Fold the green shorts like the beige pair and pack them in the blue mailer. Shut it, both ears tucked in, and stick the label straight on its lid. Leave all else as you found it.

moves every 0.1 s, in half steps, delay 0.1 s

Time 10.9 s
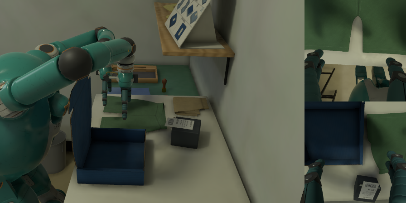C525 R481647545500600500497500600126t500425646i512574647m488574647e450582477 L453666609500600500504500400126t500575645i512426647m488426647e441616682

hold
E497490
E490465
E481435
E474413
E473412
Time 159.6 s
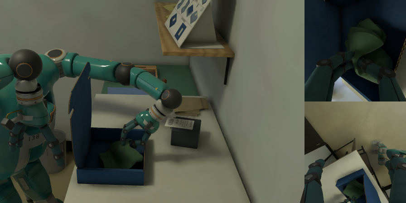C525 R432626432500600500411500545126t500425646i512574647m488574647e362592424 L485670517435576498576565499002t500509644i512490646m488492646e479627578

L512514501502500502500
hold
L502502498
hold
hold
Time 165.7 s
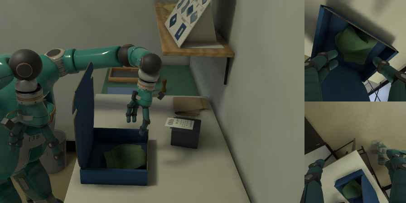C525 R432626433500600500411500545126t500425646i512574647m488574647e362593424 L493653520482598498541506409073t500546645i512455647m488456647e481611590

L507510493496526502500
L509508495496526500500
L509510495496524500500
L507510495496522502500
L507508495496522502500
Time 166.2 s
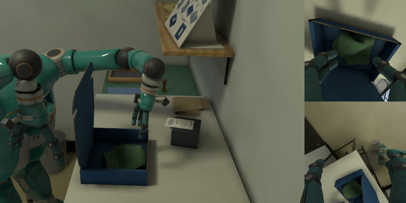C525 R432626433500600500411500545126t500425646i512574647m488574647e362593424 L495656518480598499514502401073t500546645i512455647m488456647e481614586

L507506495496520500500
L502504496498512500500
L500502498
hold
hold
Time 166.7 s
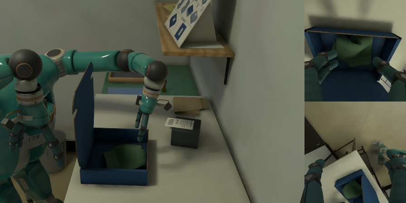C525 R432626432500600500411500545126t500425646i512574647m488574647e362593424 L496657517479598499502500400073t500546645i512455647m488456647e480615584

L500500500498508500500t500492500i500509500m500508500
L500500502496516500500t500488500i500512500m500512500
L500500502496518498500t500488500i500512500m500512500
L500500500496518498500t500488500i500512500m500512500
L500500500496520500500t500497500i500503500m500503500
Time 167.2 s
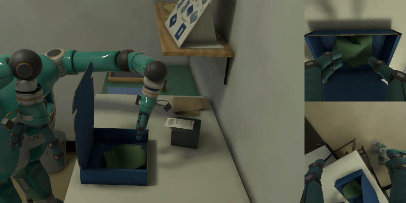C525 R432626433500600500411500545126t500425646i512574647m488574647e362593424 L496657517480598499490497401048t500533645i512468647m488468647e480615585

L500500500496520500500t500488497i500510498m500510498
L500500500496520498500t500498500i500501500m500502500
L498502500496520498500t500490498i500508499m500509498
L498502502496522500500t500501502i500501501m500501501
L500500502496522500500t500494499i500506499m500506499
